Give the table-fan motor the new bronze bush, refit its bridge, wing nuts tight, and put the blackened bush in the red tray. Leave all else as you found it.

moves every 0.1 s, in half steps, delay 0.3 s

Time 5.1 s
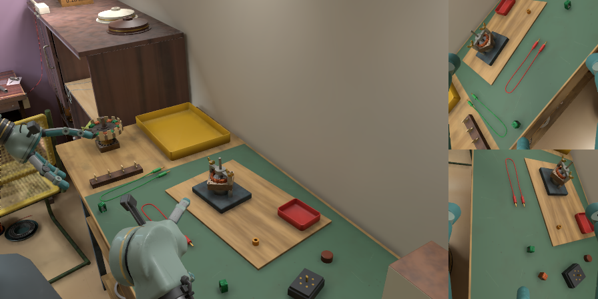C531 R465642404497561579600499505142t500418647i571541647m429541647e496647308 L400639470577563510510504401142t500582647i571459647m429459647e304641493

R499498498 L499498498
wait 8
R499498498500502500500t500501500i499500500m501500500 L500498500500498500500t500499500i499501500m501501500
R508498497500510507500t500509500i492496500m508496500 L503500508497492502500t500491500i492505500m508505500
R522500498499520517500t500512500i490494500m510494500 L509504521490480507500t500488500i490506500m510506500
R547502496498540534500t500511500i491494500m509494500 L521512544482458512500t500489500i490506500m510506500
R571504495498560549500t500508499i491495499m509495499 L535520565474438515500t500492500i491505500m509505500
R588506496501576561500t500506500i491495500m509495500 L545528581471420514500t500494500i490505500m510505500
R598508496506584568500t500505500i491495500m509495500 L549530590472408511500t500495500i490505500m510505500
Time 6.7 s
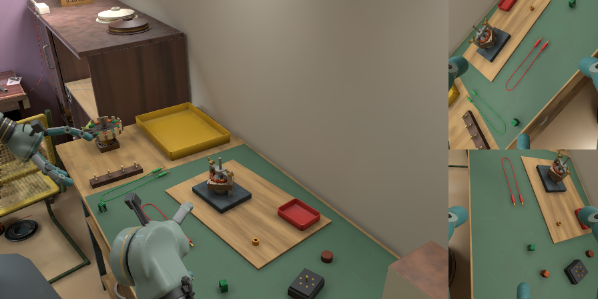C531 R467643404499561579600504499128t500428647i562536647m438536647e496647308 L400639473575564513517501401128t500572647i563464647m437464647e305641493

R599508495509588570500t500506500i490494500m510494500 L547530591477404505500t500495500i490505500m510505500
R601508494514588570500t500507500i490494500m510494500e493528504 L544528586481408500500t500493500i490506500m510506500e576460511
R598506494517588567500t500508500i490494500m510494500e494532506 L534522571489424498500t500492500i490506500m510506500e555458505
R592508495518582562500t500508500i490494499m510494499e496532512 L524516551495444496500t500492500i490506500m510506500e535462503
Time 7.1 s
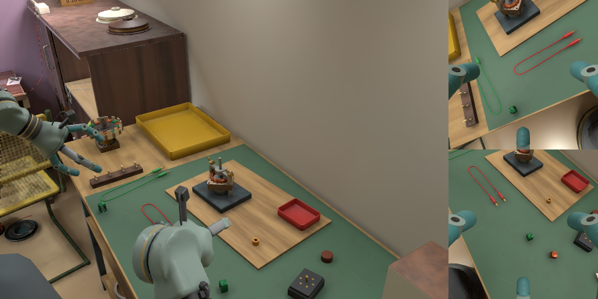C531 R482644404510562577584536460107t500436647i552530647m448530647e495649306 L407645486560573532557488419107t500564647i552470647m448470647e318638497

R573506496517566549500t500508500i490494495m510494495 L511508528t500492500i490506500m510506500e520476501
R551504498513548535500t500508500i490494491m510494491 L503502512501486497500t500492500i490506500m510506500
R528500499509528521500t500508500i489493487m511493487 Lt500491500i490506500m510506500
Rt500511496i490494490m510494490 Lt500490500i489506500m511506500
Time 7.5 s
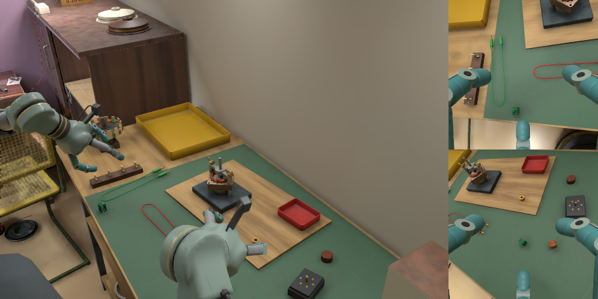C531 R499646403523562575538565434083t500445647i540523646m460523646e494653306 L413649498544576548585483449083t500555647i540476647m460476647e328631498

Rt500512492i490494494m510494494 Lt500488500i489507500m511507500
Rt500512489i491495498m509495498 Lt500488500i489507500m511507500
Rt500512489i495497499m505497499 Lt500487500i489507500m511507500
Rt500510493i495498500m505498500 Lt500487500i493504500m507504500
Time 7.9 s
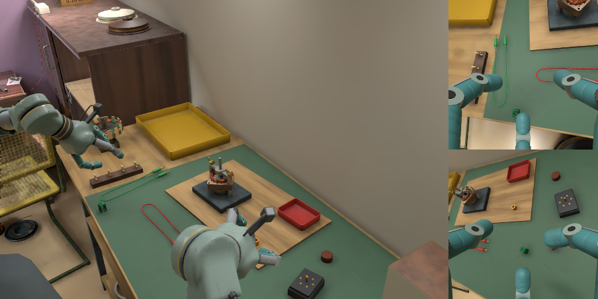C531 R504646403528562574518572433055t500456645i527515634m473515634e494656307 L413649499543575550586482452058t500544647i529483647m471483647e329630498

Rt500508497i496498500m504498500 Lt500487499i494503499m506503499
Rt500506499 Lt500487499i496502499m504502499
R496494498t500505500 L496496498t500495498i493504497m507504497
Rt500505500 Lt500485493i477513487m523513487
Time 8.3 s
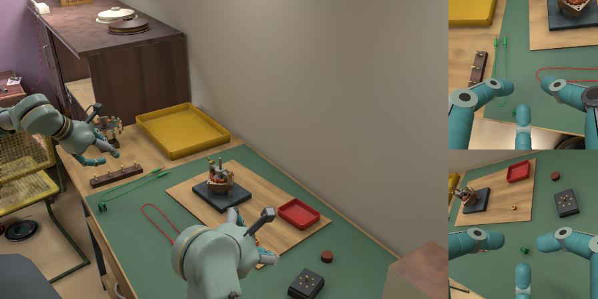C531 R504646403528562574518572433032t500472633i519511633m481511633e494656307 L413649499543575550586482452028t500527647i517490647m483490647e329630498

R496494498t500503499i498499499m502499499 Lt500496500i500500501m500500501
R496496498t500506497i493496496m507496496 Lt500489496i488507493m512507493
Rt500501499i498499499m502499499 Lt500506504i508494504m492494504
Rt500505498i494496497m506496497 Lt500503503
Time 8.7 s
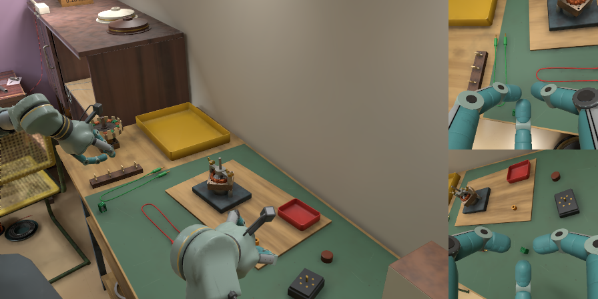C531 R504646403528562574518572433026t500477633i517510633m483510633e494655307 L413649499543575550586482452003t500515643i506497642m494497642e328629498

Rt500500502i504502502m496502502 Lm492494504
Li504497502 B503502496
Rt500498502 B510510485
B521520469
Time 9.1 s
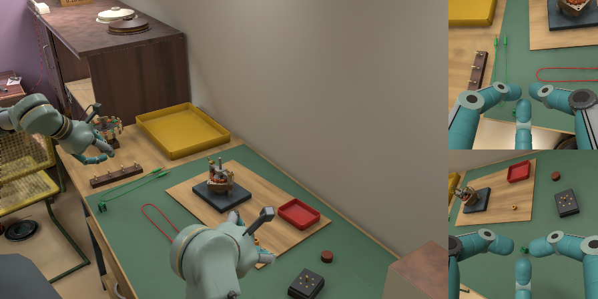C531 R504646403528562574518572433015t500482631i513507630m488507630e494655307 L413649499543575550586482452014t500517647i513493645m487493646e328629498

B532529454
B540535443
B544539437
B545539435
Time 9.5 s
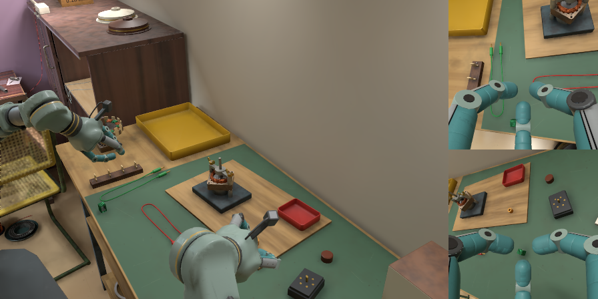C531 R506646400532561572514572432023t500480633i517510632m483510632e492655307 L421648503546575548583483447017t500516647i514492646m486492646e335630505

B543537439
B537532447
B527524460
B517515475
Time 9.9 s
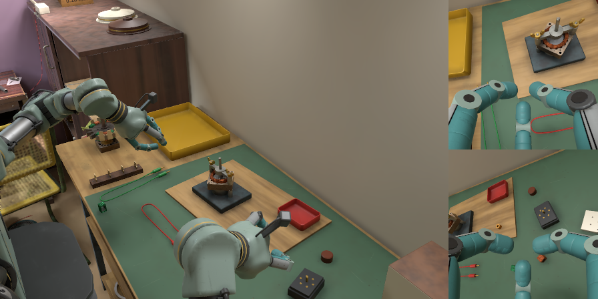C531 R515646400545562564501572430023t500480633i517510632m483510632e483655309 L450649516554576538572482433017t500516647i514492646m486492646e364630532

hold
hold
hold
hold
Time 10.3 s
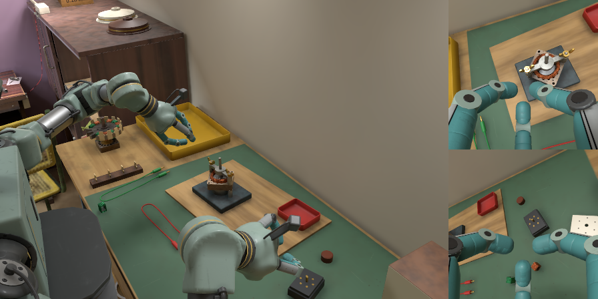C531 R519646398551562559494572431023t500480633i517510632m483510632e477655310 L467649520557576532565482426017t500516647i514492646m486492646e387629547

hold
hold
hold
hold
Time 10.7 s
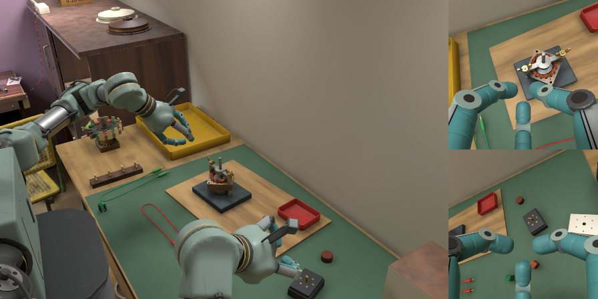C531 R518646397551561560494572431023t500480633i517510632m483510632e477655310 L466648519557575532565482426017t500516647i514492646m486492646e387629547

hold
hold
hold
L504502502503510508500e502494499
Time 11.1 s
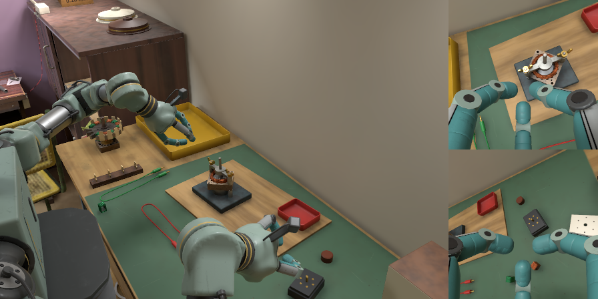C531 R519646397551562560494572431023t500480633i517510632m483510632e477655311 L466649519557575532565482426017t500516647i514492646m486492646e387629547

L509506506506524517500e499482498
L520512513511544531500
L529520519514564543500
L536524522513578549500
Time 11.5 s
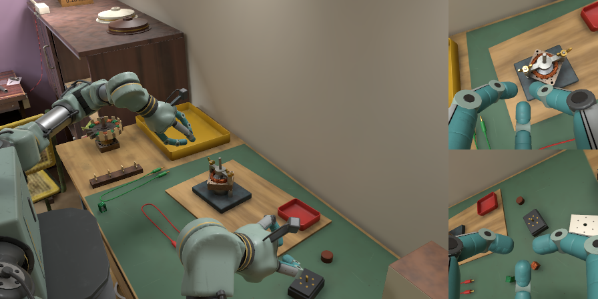C531 R519646397551562560494572431023t500480633i517510632m483510632e477655311 L467649519557576531563484424017t500516647i514492646m486492646e387629547

L540526524511588550500
L541526523508592545500
L540526524503596541500
L540528524498598534500
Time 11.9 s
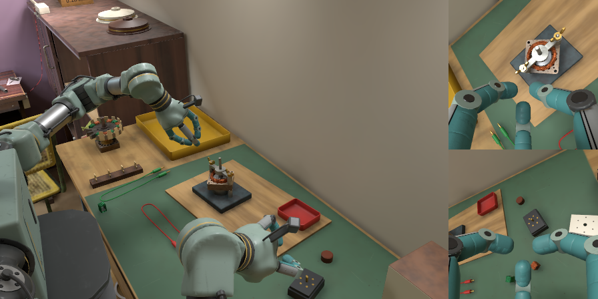C531 R519646397551562560494572431023t500480633i517510632m483510632e478656311 L471653522546587519535502406017t500516647i514492646m486492646e388626546

L540528524493598530500
L538530523492594524500
L534532519490586518500
L523534514491562513500
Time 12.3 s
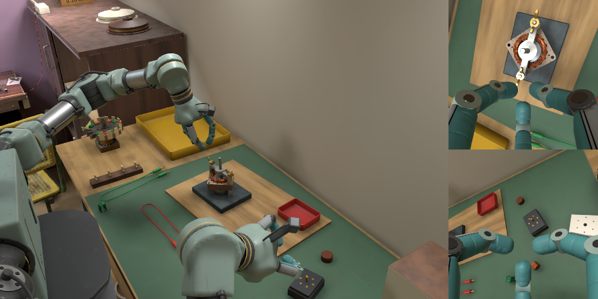C531 R519646397551562560494572431023t500480633i517510632m483510632e478656311 L478658526528596500481505402017t500516647i514492646m486492646e395622544

L513532509494538506500
L502522503
hold
hold
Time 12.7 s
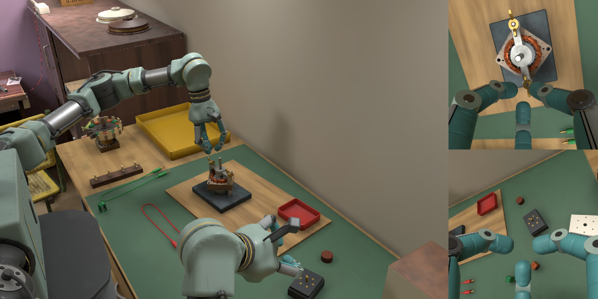C531 R519646397551562560494572431023t500480633i517510632m483510632e478656311 L483664528514598485441496420017t500516647i514492646m486492646e404620538

hold
hold
L501510497
L502522496
L504534495500496500500
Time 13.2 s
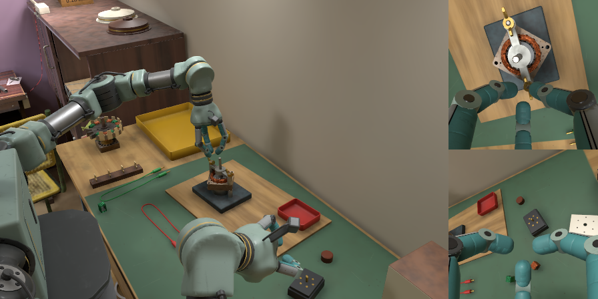C531 R519646397551562560494572431023t500480633i517510632m483510632e477656311 L483666528513598483437495423017t500516647i514492646m486492646e406621538

L502538496499490503500
L501528497496468505500
L500514500494446509500
L498504504491424513500
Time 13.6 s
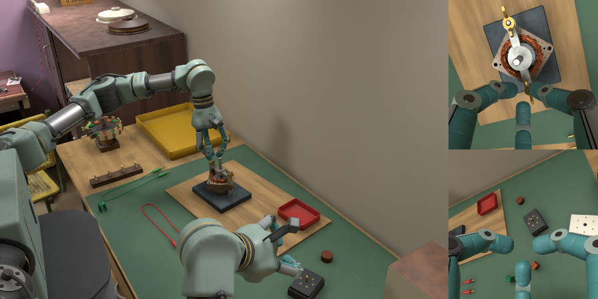C531 R519646397551562560494572431023t500480633i517510632m483510632e477656311 L484669528513598483437495422017t500516647i514492646m486492646e406623538

L497500507488410515500
L496500505486398516500t500499499m500501500
L494500506486388519500
L493500507484376520500
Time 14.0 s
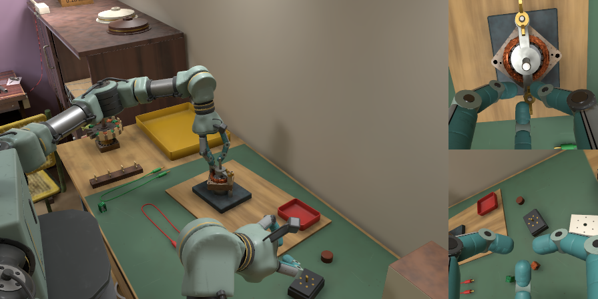C531 R519646397551562560494572431023t500480633i517510632m483510632e478656311 L484673528513598484459490410017t500517647i514492646m486491646e406625538

L492500505484366522500t500498499m499502500e502524499
L489500505482358524500
L488500503480354525500
L488498500480352525500m499503500
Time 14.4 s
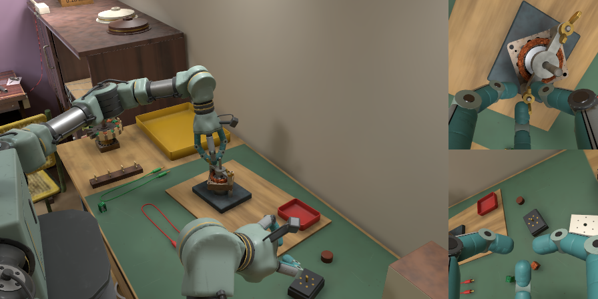C531 R519646397551562560494572431023t500480633i517510632m483510632e478656311 L484673529513598484519482403017t500518647i514492646m486490646e406627538

L487498499480352525500
L488498496480352525500
L488498493482352524500t500498499m498504500e505530497
L490496492480352525500t500498500
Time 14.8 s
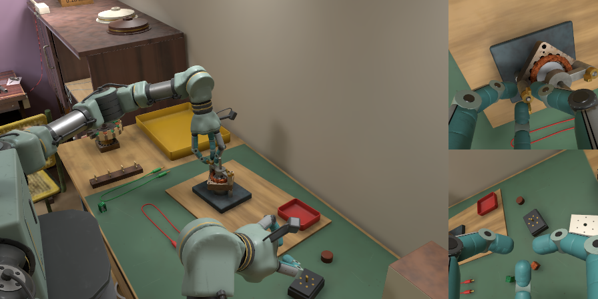C531 R519646397551562560494572431023t500480633i517510632m483510632e478656311 L482674530513598484584481449017t500517646i514492646m486490647e406631539

L492496491480352525500m498504500
L495496489480352525500t500498500m498504500
L497496488481352526500
L500496488481352526500m498504500
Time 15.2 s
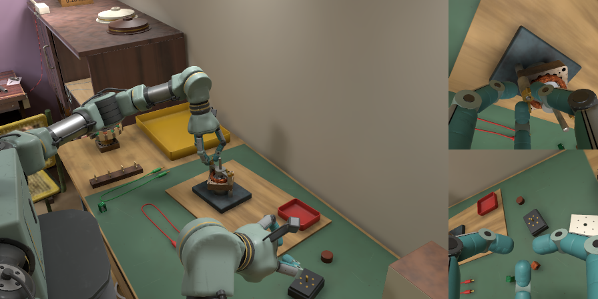C531 R519646397551562560494572431023t500480633i517510632m483510632e477655311 L480674529513598484591495540017t500516646i514492646m486491647e405636539

L501494490480352525500e517528486
L502494489482354524500e521528484
L503494491482356524500e520516487
L506494491482356524500e513500491
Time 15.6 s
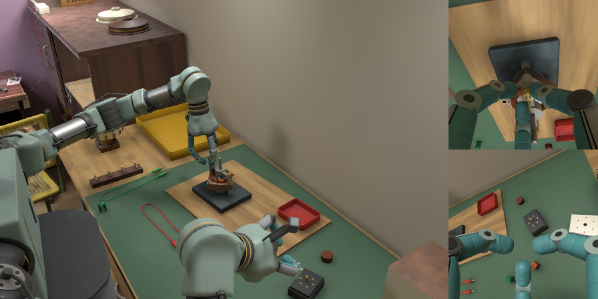C531 R519646397551562560494572431023t500480633i517510632m483510632e477656311 L480673528513598484541510591016t500516647i514492646m486491647e406639538

L507494496482360524500t500499499e510492493
L506490498484376520500m498503499e511486495
L503482501486402516500e506478498
L499472503e501468502
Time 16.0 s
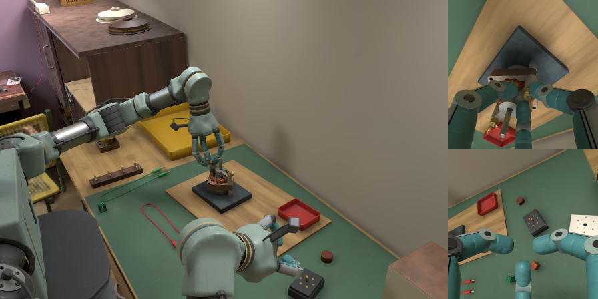C531 R519646397551562560494572431023t500480633i517510632m483510632e477656311 L481673526513598484452520585017t500517647i514492646m486492647e408642537

L494464506497484502500
L493470504502506499500m499502500
Lm500500501
Lt500501500m501498500
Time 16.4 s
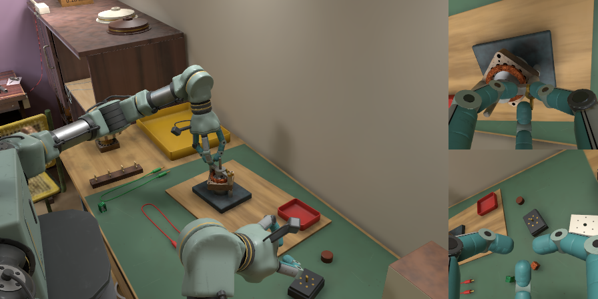C531 R519646397551562560494572431023t500480633i517510632m483510632e477656311 L482671526513598484416519551017t500517647i514492646m485493646e409639537

L497496499m502497500
Lt500501501
hold
L497498499501512497500
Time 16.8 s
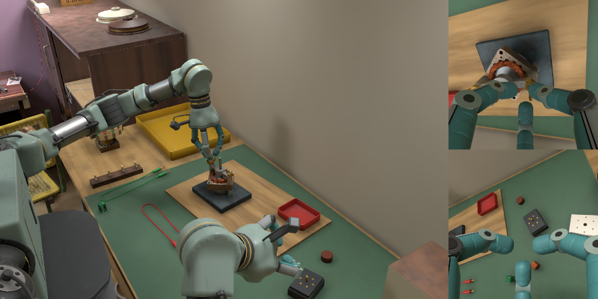C531 R519646397551562560494572431023t500480633i517510632m483510632e478656311 L481668527513598484417519553016t500516646i514492646m484494647e408635537

L497498499505544492500
L497498502510580486500
L497498502514614481500
L497498502518634476500
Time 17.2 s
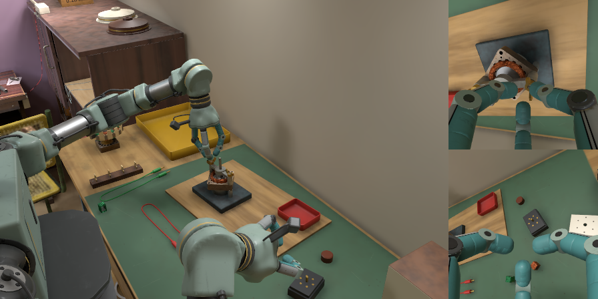C531 R519646397551562560494572431023t500480633i517510632m483510632e478656311 L481667527513598484419520556017t500517647i514492646m486492646e408635537

L497498502520646475500
L498498501519650474500
L498498501520650475500
L498498501519650474500
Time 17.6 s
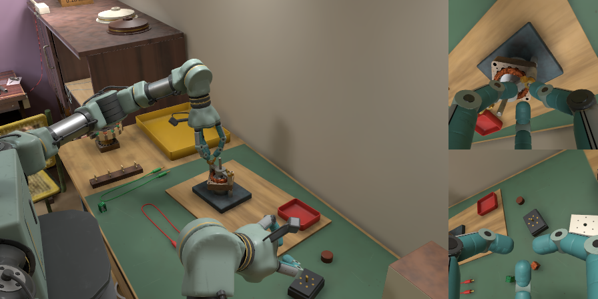C531 R519646397551562560494572431023t500480633i517510632m483510632e478656311 L481668527513598484460520589017t500517647i514492646m486492646e407632538

L497498502520650475500
L497496502519650474500
L497496502520650475500
L498496504519652474500e499488498
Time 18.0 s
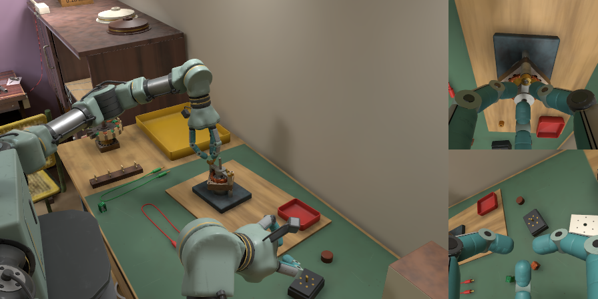C531 R519646397551562560494572431023t500480633i517510632m483510632e478656311 L482668527513598484542509590017t500517647i514492646m486492646e406628539

L497498502519652474500
L497498502519652474500
L498500501521650474500
L498498501520650473500
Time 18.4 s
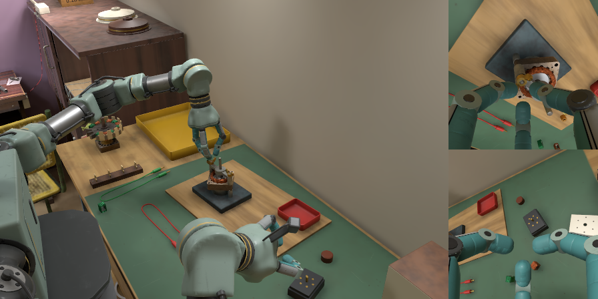C531 R519646397551562560494572431023t500480633i517510632m483510632e478656311 L481668528513598484596492528017t500517647i514492646m486492646e405624539

L498498501519650474500
L497496502519652474500
L497498502520652475500
L498498501520650475500
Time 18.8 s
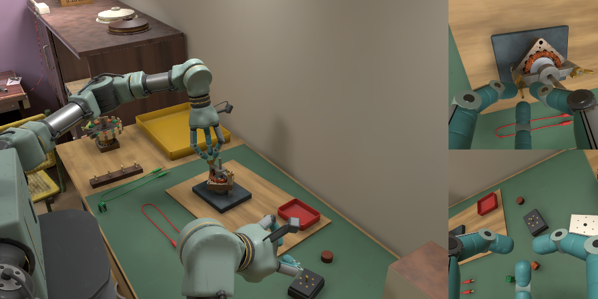C531 R519646397551562560494572431023t500480633i517510632m483510632e477656311 L481668528513598484582480446017t500517647i514492646m486492646e404622539

L498502501520648475500
L499508498516628478500
L501522497
L501528494502518496500
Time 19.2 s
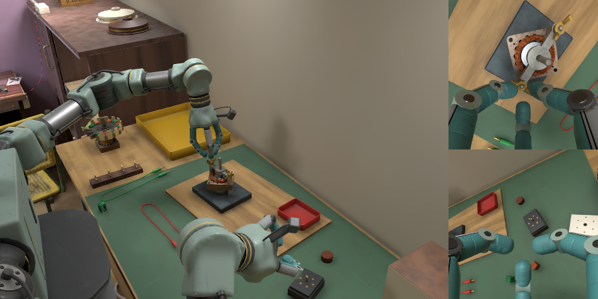C531 R519646397551562560494572431023t500480633i517510632m483510632e477656311 L481668528513598484499484401017t500517647i514492646m486492646e404619539

L500524496494448509500
L501510497488396518500e508524497
L497504499482364524500
L497500499480352525500
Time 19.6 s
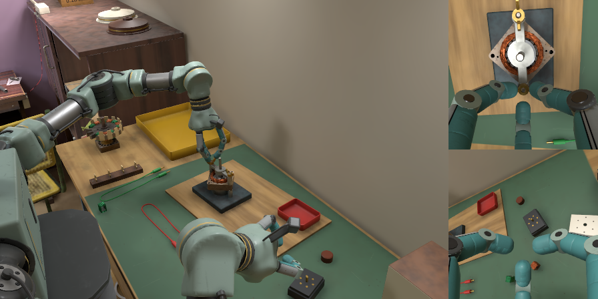C531 R519646397551562560494572431023t500480633i517510632m483510632e477656311 L482671528513598483457490410017t500517647i514492646m486492646e404620539

L497498502480350525500i498497500
L497498502480350525500
L496498500480348525500i497496500
L496498500480348525500
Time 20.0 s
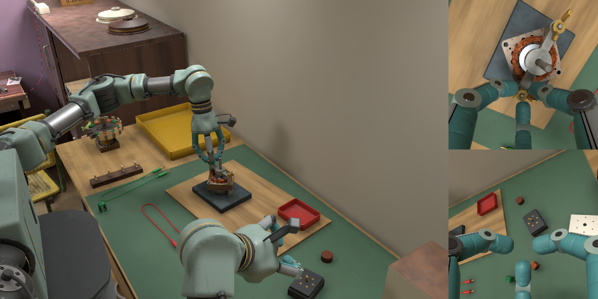C531 R519646397551562560494572431023t500480633i517510632m483510632e477656311 L482672528513598484521481404017t500517647i516494646m486492646e404623539

L494500499481348526500i497496500
L496498498479350526500i497496500
L496498498479350526500e509522496
L498498497480350525500i497495500
